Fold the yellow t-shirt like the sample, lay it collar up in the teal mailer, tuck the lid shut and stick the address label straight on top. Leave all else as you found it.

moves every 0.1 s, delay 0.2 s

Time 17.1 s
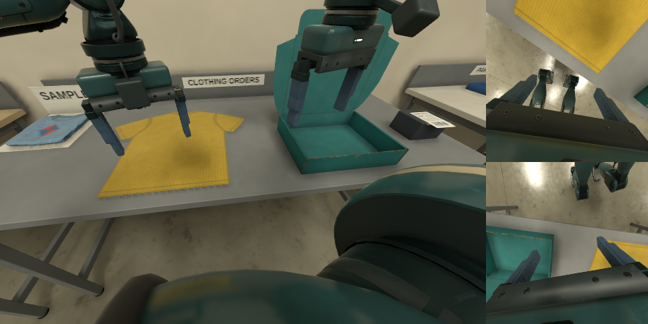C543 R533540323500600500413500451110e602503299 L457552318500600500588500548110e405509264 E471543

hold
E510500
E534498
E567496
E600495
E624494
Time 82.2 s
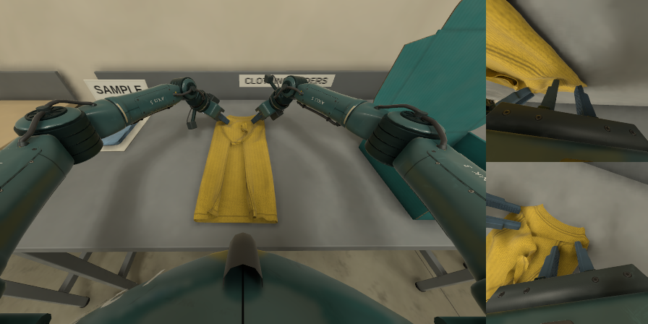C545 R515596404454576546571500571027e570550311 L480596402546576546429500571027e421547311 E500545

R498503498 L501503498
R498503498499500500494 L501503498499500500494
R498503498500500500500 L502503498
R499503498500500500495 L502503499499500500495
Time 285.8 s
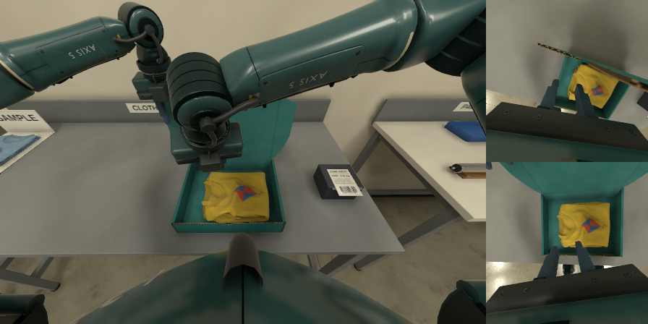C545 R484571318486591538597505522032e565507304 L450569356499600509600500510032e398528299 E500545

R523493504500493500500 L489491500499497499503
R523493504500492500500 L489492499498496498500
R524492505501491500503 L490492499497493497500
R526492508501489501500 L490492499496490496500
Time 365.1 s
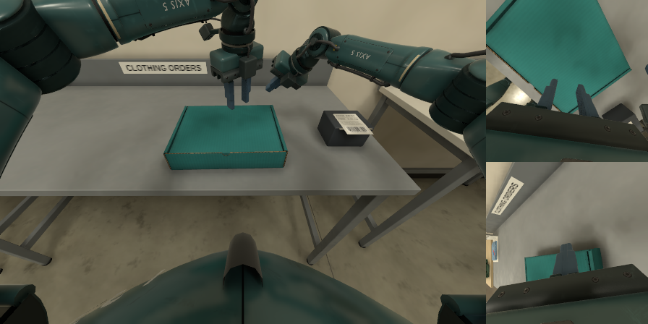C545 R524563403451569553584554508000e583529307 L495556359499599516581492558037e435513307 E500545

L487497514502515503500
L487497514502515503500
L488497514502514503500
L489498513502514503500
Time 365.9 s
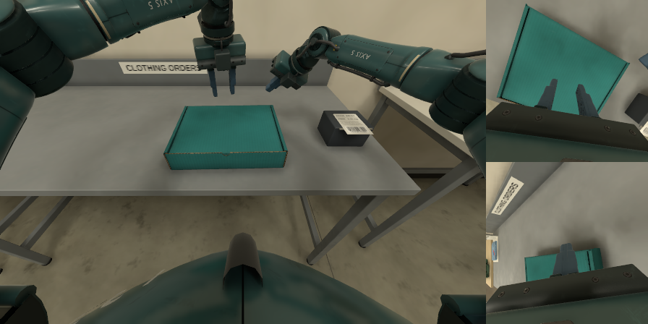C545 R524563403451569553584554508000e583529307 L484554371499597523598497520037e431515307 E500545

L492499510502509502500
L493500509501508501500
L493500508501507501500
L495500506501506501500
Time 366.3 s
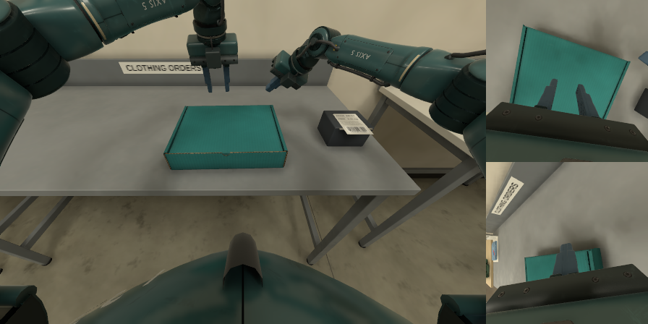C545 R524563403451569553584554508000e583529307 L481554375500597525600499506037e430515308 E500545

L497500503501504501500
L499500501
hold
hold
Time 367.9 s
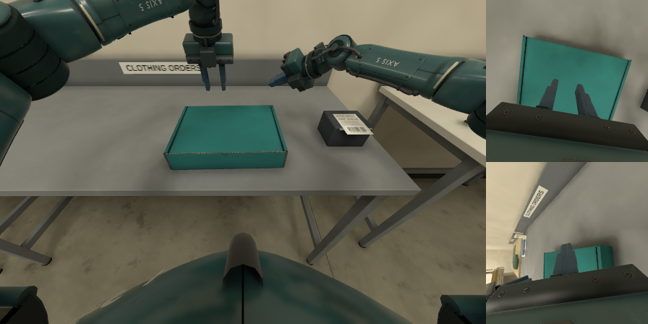C545 R526555398433544559564574518000e598531300 L479554376500597526600500500034e429516308 E500545

R530475480507510523500e538508468
R538478478506513523500e538510463
R544482476504516522500
R549489474501519520500
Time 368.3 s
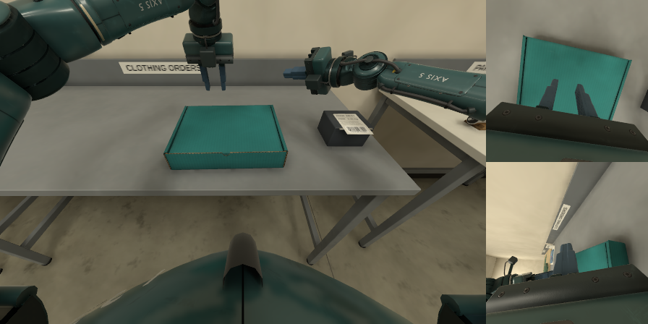C545 R539545389433514573540589520000e614533286 L479554376500597526600500500034e429516308 E500545

R551495471498521519500e529511455
R552504469495522516500e525513454
R551514466492523513500e521511453
R547519463490522510500e517507453
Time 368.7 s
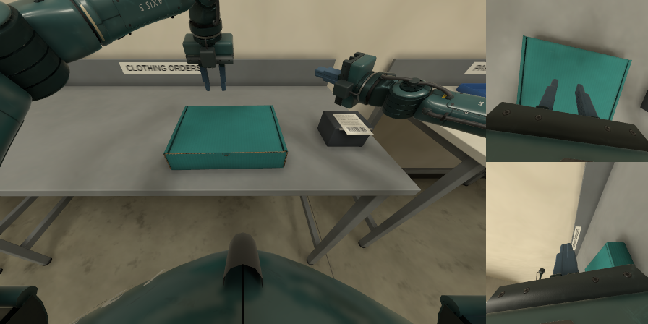C545 R560543377456501590520598509000e627538267 L479554376500597526600500500034e429516308 E500545

R541524461488520508500e513507456
R535526460487518506500
R528528461487516504500
R521526464488513503500
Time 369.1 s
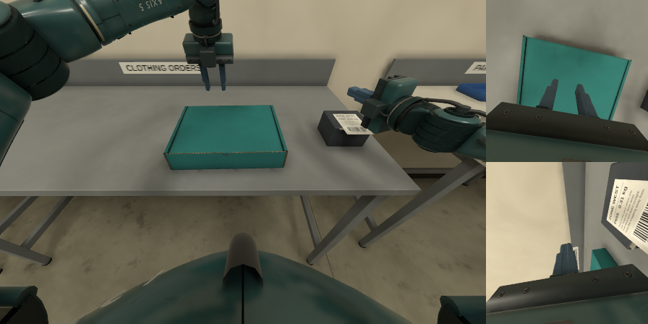C545 R578553360484513598507599488000e633541248 L479554376500597526600500500034e429516308 E500545

R515522469489510502500
R510517476491507501500
R506512484494504500500
R503507491497502500500
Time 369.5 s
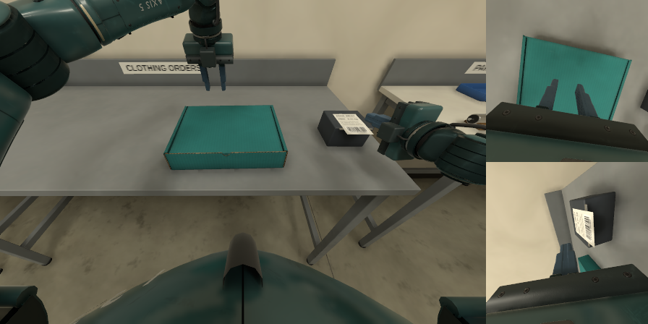C545 R584562346498528596501596472000e634543237 L479554376500597526600500500034e429516308 E500545

R501502497
hold
hold
hold
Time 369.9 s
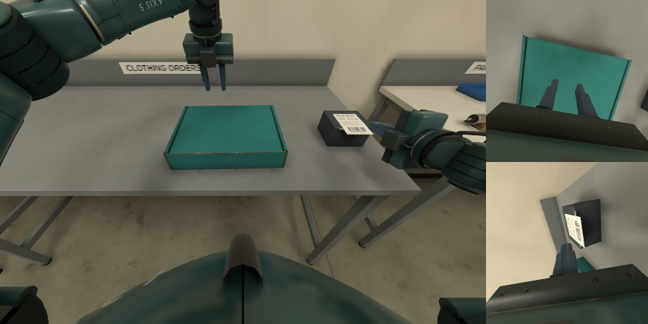C545 R585564343500531595500595469000e634543235 L479554376500597526600500500034e429516308 E500545

R501504501502501500510
R501510501504501500517
R501515501507500501500
R501517501509500501508
R501518503509501500500
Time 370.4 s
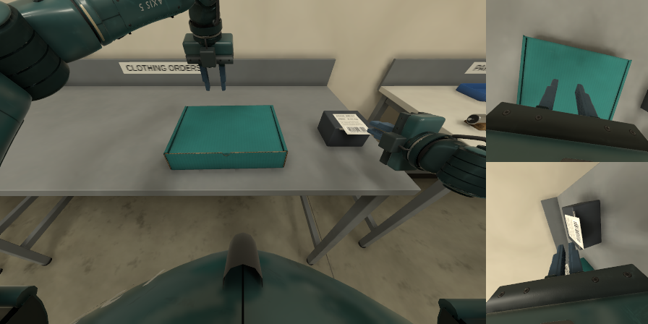C545 R586566344501527596500596473017e634543235 L479554376500597526600500500034e429516308 E500545

R501518505508501500500
R501515508507500500500
R500512510505499500500
R500506508503500500500
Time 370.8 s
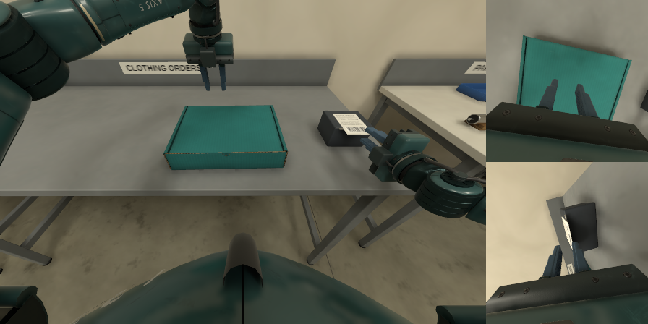C545 R586574345502514599500599486021e633544240 L479554376500597526600500500034e429516308 E500545

R500502504
hold
hold
R501500502
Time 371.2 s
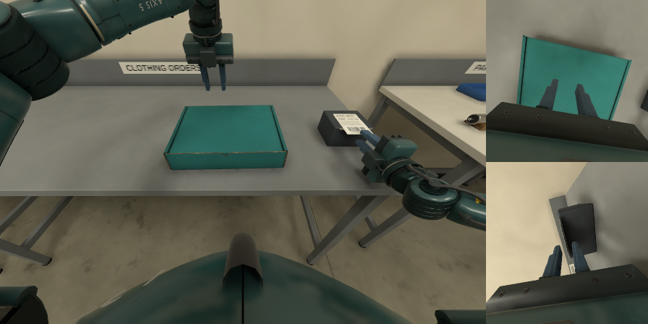C545 R586576348502510599500599490021e633544243 L479554376500597526600500500034e429516308 E500545

R501500505500500500497
R501500508
R500500510
R500500511
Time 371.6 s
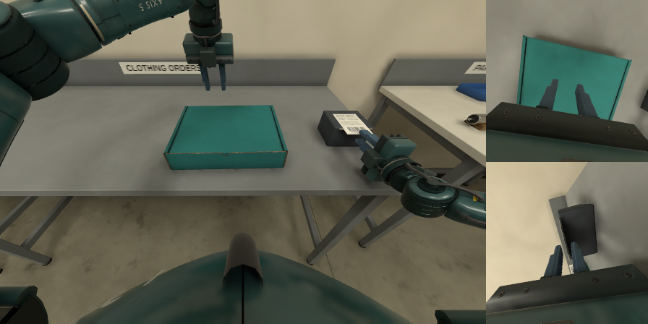C545 R587576350502510599500599490018e633544245 L479554376500597526600500500034e429516308 E500545

R500501510
R501501508
R501501507500500500497
R500500504500500500497
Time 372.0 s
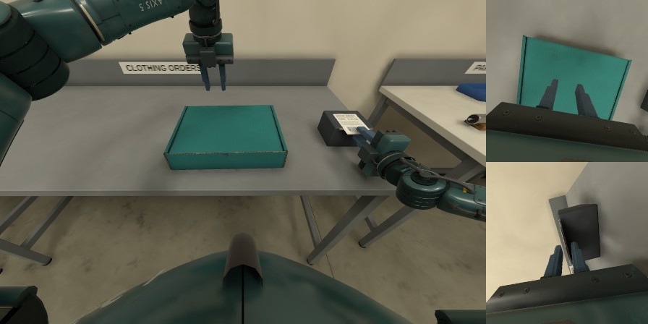C545 R587576354502510599500599490018e633544248 L479554376500597526600500500034e429516308 E500545

hold
hold
R500500500500500500485
hold
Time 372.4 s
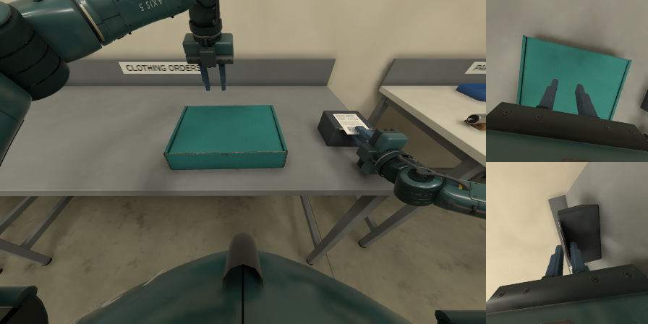C545 R587576355502510599500599490015e632544249 L479554376500597526600500500034e429516308 E500545

hold
hold
hold
hold
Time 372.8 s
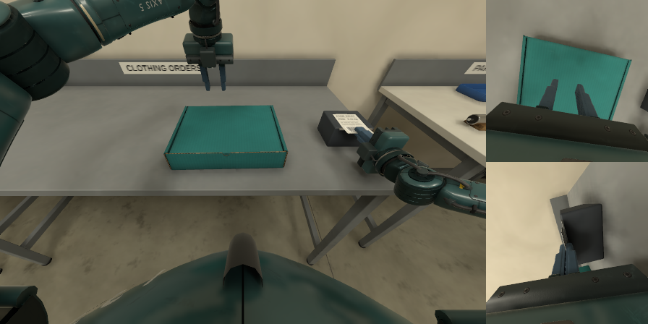C545 R587575355502509600500600491000e632544249 L479554376500597526600500500034e429516308 E500545

R500501499
R500497498
R500492497498500500500
R500488496498500500500
R501488497
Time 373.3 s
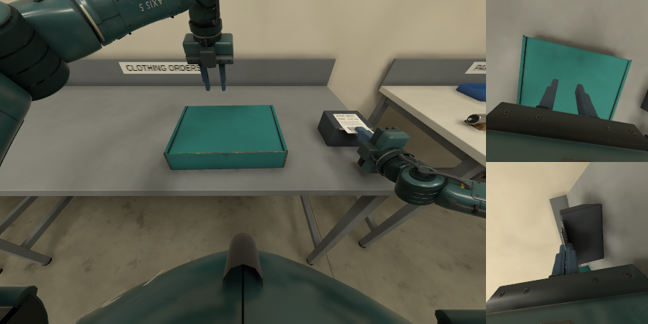C545 R587574355502510599500599490000e633544248 L479554376500597526600500500034e429516307 E500545

R501491499
R500495499
hold
hold
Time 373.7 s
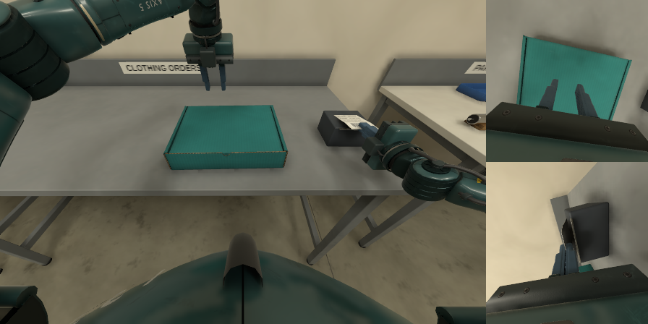C545 R587570354502512599500599488000e633543245 L479554376500597526600500500034e429516308 E500545

hold
R500496500
R500491499
R500487498
R500485498
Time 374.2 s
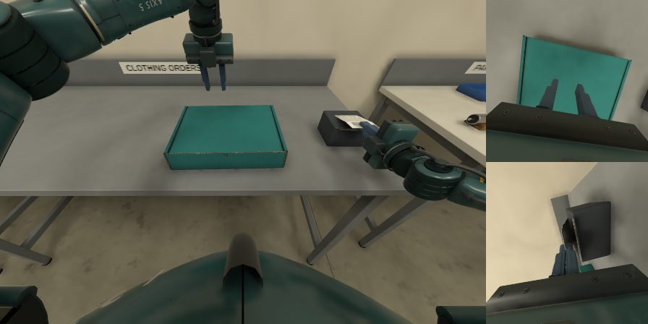C545 R587569354502512599500599488000e633543245 L479554376500597526600500500034e429516308 E500545

R499483498
R498483498
R495484498
R493486499
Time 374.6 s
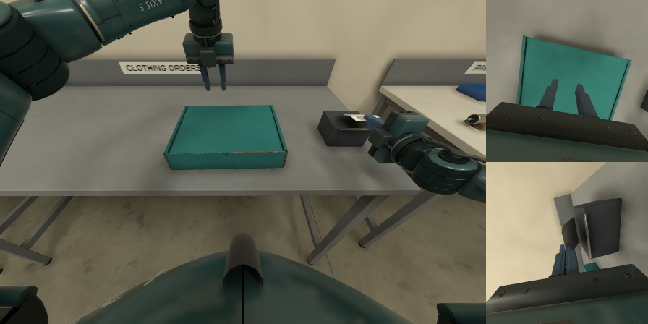C545 R587562353502512599500599488000e633543243 L479554376500597526600500500034e429516308 E500545

R492488499
R494491499
R497495500
hold
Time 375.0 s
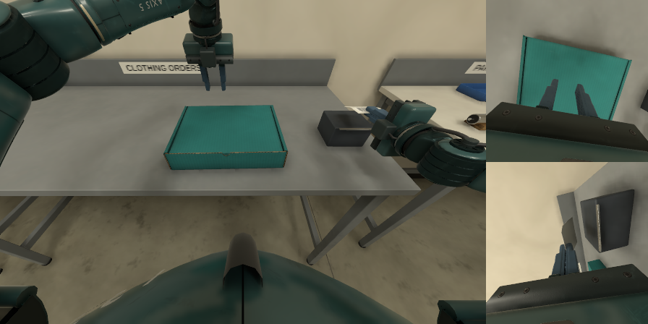C545 R584557352502512599499599488000e633542244 L479554376500597526600500500034e429516308 E500545

hold
hold
R493500500 L501501500
R487499499 L501501500499500500500
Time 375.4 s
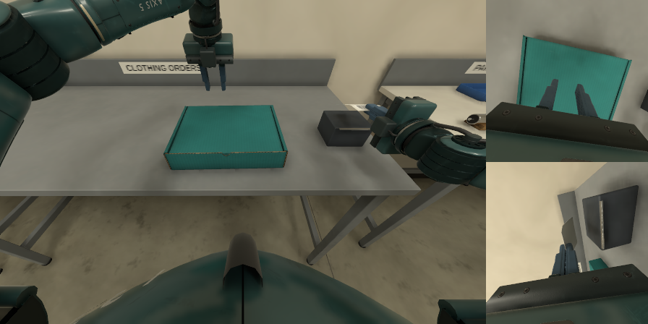C545 R583556352502512599500599488000e633542244 L479554376500597526600500500034e429516308 E500545

R482499499 L501501501
R480499500499500500500e496494519 L501501501499500500500
R477499500e494493523 L502501501498500500500
R474499500e493493527 L502502500
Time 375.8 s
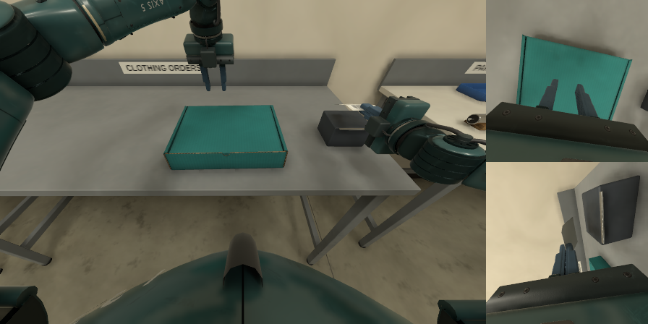C545 R578556352502512599499599488000e632541250 L480554376500597525600500500034e430516308 E500545

R472501499499500500500e492494529 L502502500498499500500
R470500500e490493532 L502501501
R468500500499500500500e485493536 L502501501498500500500
R465501500499500500500e482493539 L502502501498500500500
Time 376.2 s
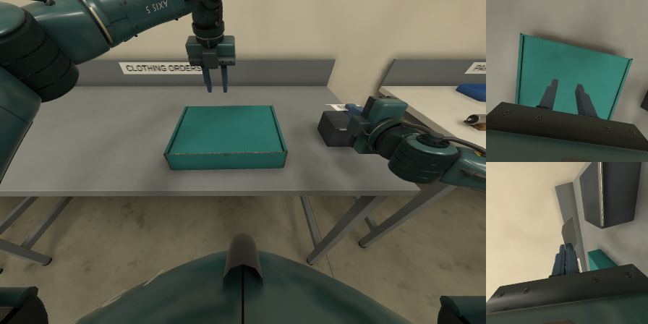C545 R567556352502514599499599486000e629538262 L481555377500597522600500501034e433516308 E500545

R463501499498499500500e478493539 L503502501498500500500
R462500499e476493539 L504502500498500500500
R462501500499500500500e472494540 L503502500498500500500
R460501501499500500500e468495540 L502502501498499500500
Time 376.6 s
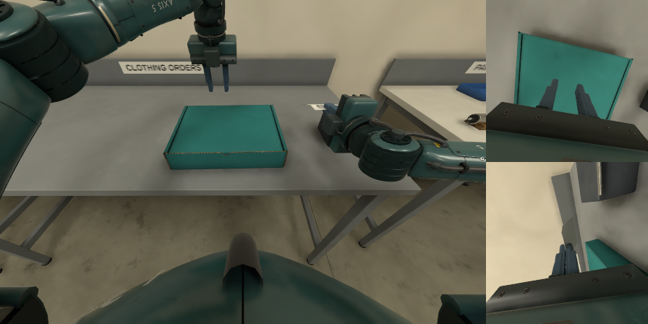C545 R552556352501516599500599484000e620535279 L482555377500598520600500500034e436517309 E500545

R460502501498499500500e465495536 L503503501497499500500
R460501501 L503502501
R460501501 L503502501498500500500
R459502501499500500500 L503502500498500500500
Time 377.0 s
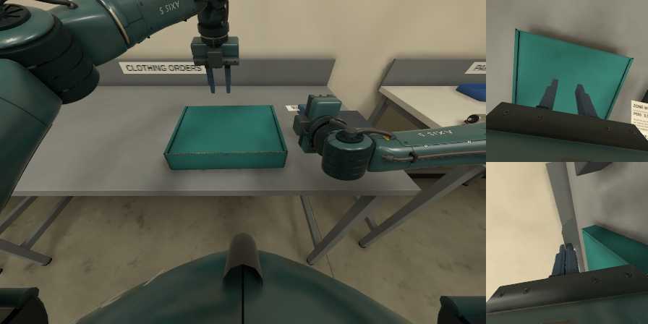C545 R535556353500518598500598482000e606533294 L483556377500599516600500501034e439518309 E500545

R461502501498500500500 L503503500497500500500
R462502501498499500500e462497520 L503502501
R464502501 L503502501498499500500
R465502501499499500500 L503501501498499500500
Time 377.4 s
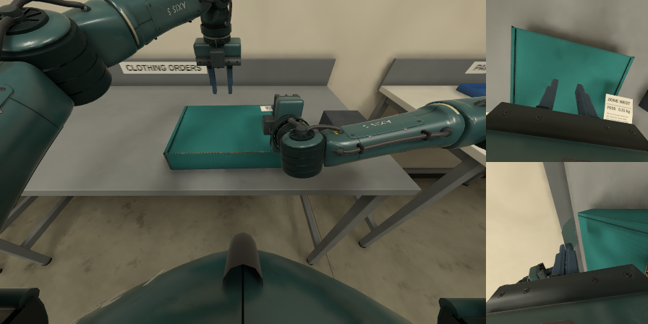C545 R519557354500519598500598481000e589533305 L484557377500599513600500502034e443518310 E500545

R467503501 L503502500498500500500
R469503501498500500500 L502502500498500500500
R471505502 L502502501
R474505502e474502506 L502501501499500500500
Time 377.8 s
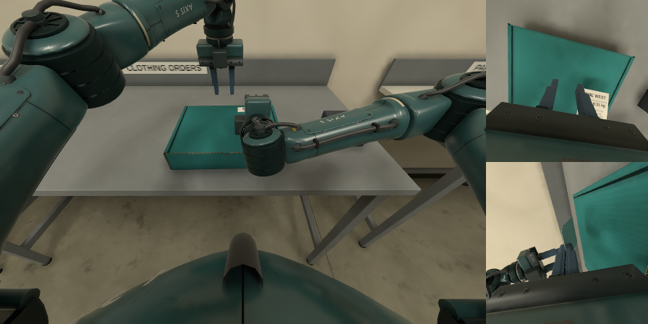C545 R504558354499521598500598479000e575534310 L485558378500599510600500502034e447519310 E500545

R477506502499499500500e478500504 L502501501499500500500
R479505501 L502501500
R482505502499500500500 L502502500499500500500
R485504502499500500500 L501501500499499500500
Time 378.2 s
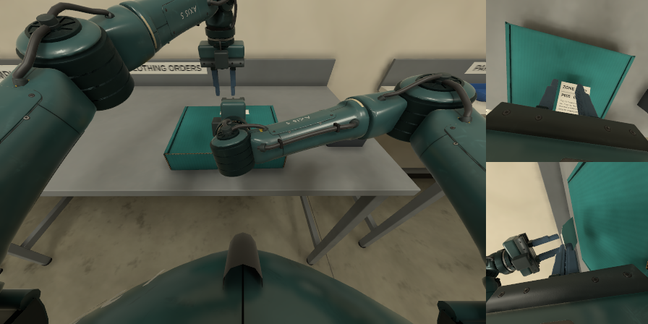C545 R494560355499523597500597477000e565535312 L486559378500600508600500502034e450520310 E500545

R491502501
L500500500499500500500
hold
hold
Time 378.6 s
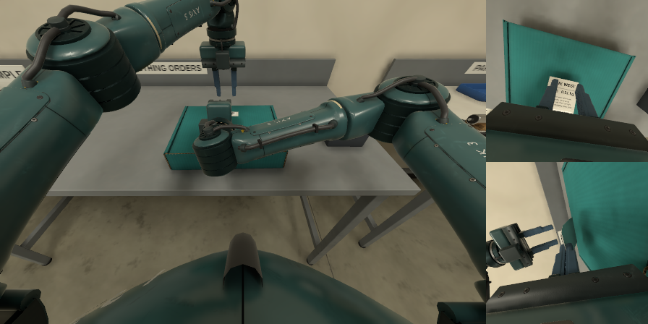C545 R488562356499524597500597476000e561536313 L487559378500600507600500503034e452520309 E500545

R502502501 L500502500
R503505503499500500500 L500505500
R504508504499499500500 L500507499
R504509504499499500500 L500509498
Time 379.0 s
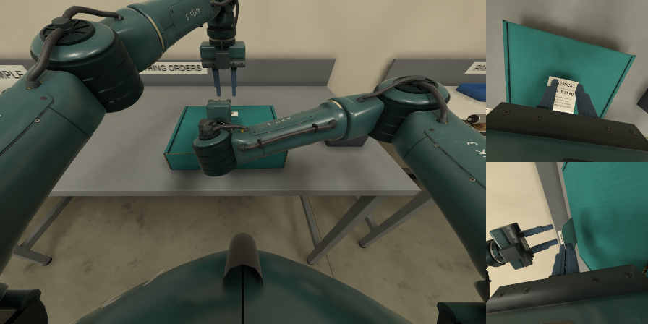C545 R489562356499524597500597476000e562537313 L487559378500600507600500503034e452521310 E500545

R503511502499499500500 L500510498
R501512501 L500511499
R500513500 L501511499
R500514499 L501511498
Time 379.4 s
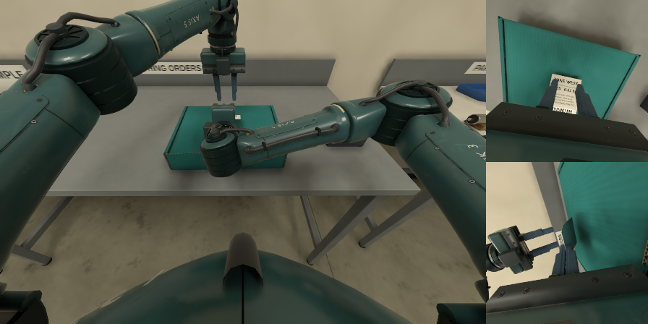C545 R490566358498526597500597474000e564539313 L487563377500600507600500503034e448522310 E500545

R500513498 L500511498
R500511498 L500510499
R500509498 L501508499
R500507498 L501506499
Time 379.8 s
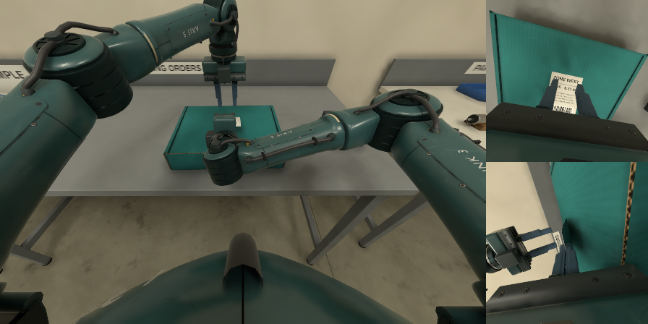C545 R490572357498526597501597474000e563542313 L487568377500600507600500503034e445524311 E500545

R500504499
L499501500
hold
L500500500
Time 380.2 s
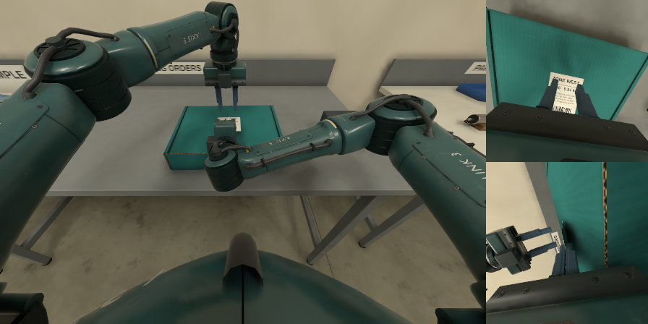C545 R490574357498526597501597474000e563543313 L487570376500600506600500503034e445525311 E500545

R500500500
L501503499
L500507498
L500510497
L500511497
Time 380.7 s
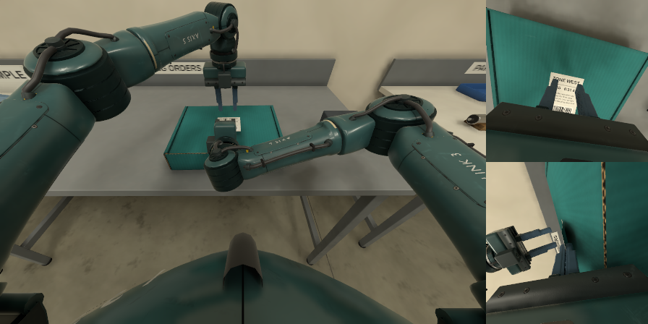C545 R490574357498526597501597474000e563543313 L487571376500600506600500503034e444526311 E500545

L501512497
L500512498
L500511498
L500509498
